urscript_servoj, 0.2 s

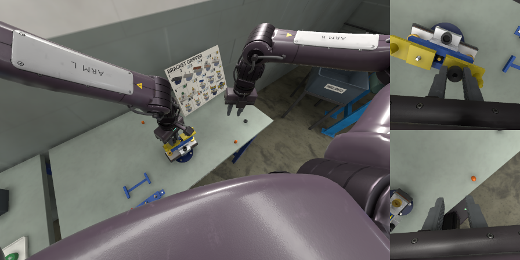R joints 122 61 -123 113 -81 12 -22, 433 -300 231, -1 0 -100, -34 -94 0, 33. L joints 128 -2 -133 108 -38 25 -128, 406 -14 182, 0 0 -100, -58 81 0, 23. Torso joints 800. Base. Camera 123 -24 678, 52 -16 -84, -30 -96 0
servoj([2.1375, 1.0696, -2.1454, 1.9789, -1.4056, 0.2153, -0.3771]) # right
rq_move(178) # right
servoj([2.2350, -0.0372, -2.3166, 1.8791, -0.6671, 0.4305, -2.2301]) # left
rq_move(201) # left
set_torso([0.800])
set_base([0.000, 0.000, 0.0000])

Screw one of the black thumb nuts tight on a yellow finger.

servoj([2.2339, -0.0375, -2.3174, 1.8793, -0.6673, 0.4308, -2.2295]) # left
rq_move(166) # left
